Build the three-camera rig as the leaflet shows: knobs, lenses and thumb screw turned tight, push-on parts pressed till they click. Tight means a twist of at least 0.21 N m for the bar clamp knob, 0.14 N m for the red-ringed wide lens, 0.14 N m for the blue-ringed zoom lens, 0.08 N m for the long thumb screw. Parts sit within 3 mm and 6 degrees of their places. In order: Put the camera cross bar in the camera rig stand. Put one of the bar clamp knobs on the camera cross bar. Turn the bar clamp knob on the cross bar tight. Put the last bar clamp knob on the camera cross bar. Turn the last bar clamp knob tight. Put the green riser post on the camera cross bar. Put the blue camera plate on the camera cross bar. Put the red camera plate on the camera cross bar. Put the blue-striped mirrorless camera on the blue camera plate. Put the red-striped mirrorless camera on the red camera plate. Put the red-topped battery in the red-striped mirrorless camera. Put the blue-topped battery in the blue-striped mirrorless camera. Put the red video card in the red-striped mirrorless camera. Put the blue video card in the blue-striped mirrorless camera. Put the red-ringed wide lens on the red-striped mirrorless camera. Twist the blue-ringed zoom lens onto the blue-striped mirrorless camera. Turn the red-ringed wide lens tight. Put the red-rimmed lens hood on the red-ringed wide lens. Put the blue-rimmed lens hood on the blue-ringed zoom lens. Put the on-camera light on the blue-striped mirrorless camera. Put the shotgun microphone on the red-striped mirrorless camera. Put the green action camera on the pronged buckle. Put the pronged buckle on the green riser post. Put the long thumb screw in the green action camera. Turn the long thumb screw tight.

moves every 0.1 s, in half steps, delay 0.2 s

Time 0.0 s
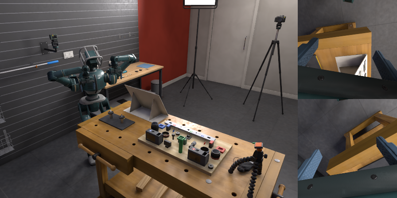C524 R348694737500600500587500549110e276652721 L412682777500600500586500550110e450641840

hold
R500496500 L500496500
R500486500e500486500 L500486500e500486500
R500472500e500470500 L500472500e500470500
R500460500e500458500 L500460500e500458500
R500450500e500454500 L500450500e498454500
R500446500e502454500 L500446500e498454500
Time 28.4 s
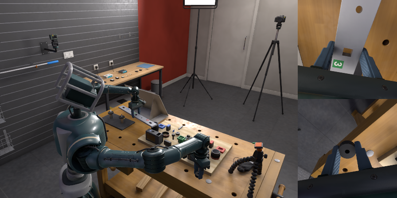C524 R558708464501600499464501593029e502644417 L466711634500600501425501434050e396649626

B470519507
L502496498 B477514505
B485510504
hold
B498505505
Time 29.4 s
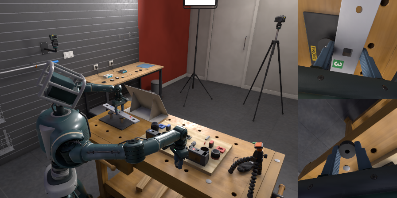C524 R536709485501600500457500590029e481644432 L432711647500600501430500428050e361649634

B491526531
B494518523
B497509512
R503502496502500500500
hold
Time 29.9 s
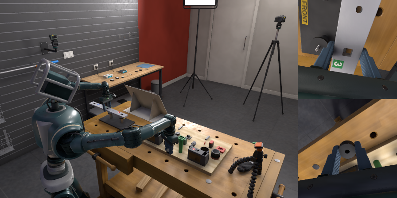C524 R527708513501600499448501585029e479644456 L405712663500600500439500421050e335649642

hold
hold
hold
hold
hold
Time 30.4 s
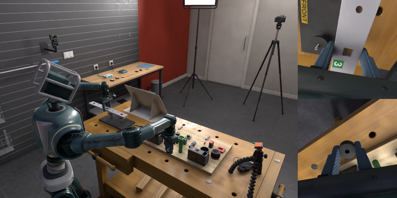C524 R527708513501600500448500585029e478644456 L406712663500600501439500421050e335649642

L515502508
L533512520
L558522532
L574530541
L569532538
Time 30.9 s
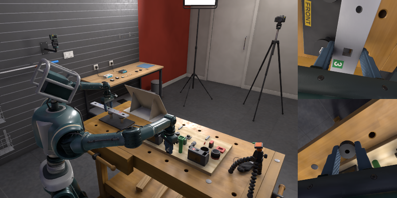C524 R527708513501600500447501585029e478644456 L410714665500600500439500421050e338649642

L548530526
L522518514
hold
hold
L500494500
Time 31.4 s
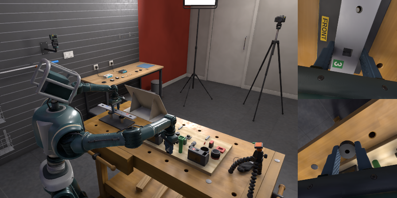C524 R527708513501600500447500585029e478644456 L423722673500600500439500421050e356652642

hold
hold
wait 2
L498494498
hold
hold
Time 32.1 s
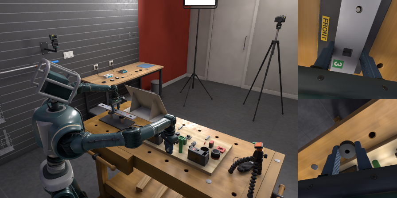C524 R527708513501600500447500585029e478644456 L423721673500600501439500421050e356652642

hold
L500496500
L500500500
L500506500
L500510498
L500506498
L498500498
